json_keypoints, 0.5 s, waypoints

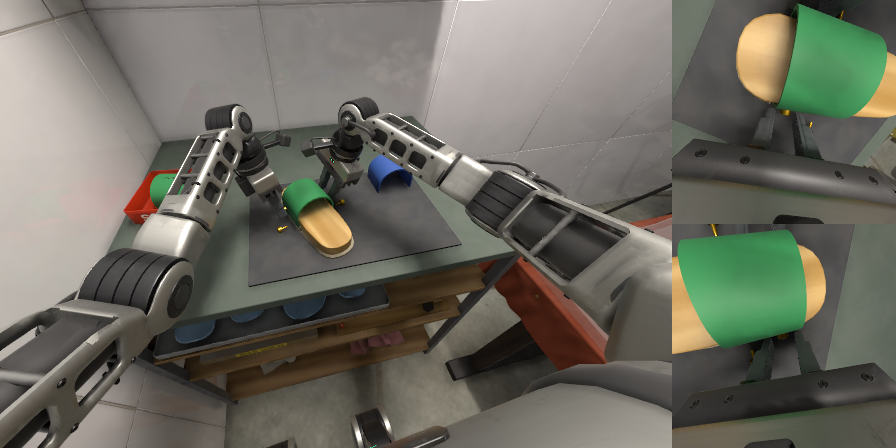R 589 -131 31, 19 27 -94, 91 30 27, 30. L 554 -5 31, -6 -23 -97, -95 -27 12, 26. Camera 117 -22 428, 65 -19 -73, -27 -96 0
{"right": {"points": [566.0, -164.1, 144.4, 566.3, -138.5, 24.5, 612.0, -123.7, 38.2]}, "left": {"points": [560.7, 22.7, 148.1, 532.0, -11.3, 34.3, 575.8, 1.3, 28.7]}}

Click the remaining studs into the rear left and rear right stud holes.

{"right": {"points": [567.5, -193.2, 158.3, 545.4, -170.8, 39.8, 592.9, -156.3, 44.2]}, "left": {"points": [516.7, 39.3, 157.8, 495.3, 4.3, 42.3, 543.2, 18.4, 40.0]}}
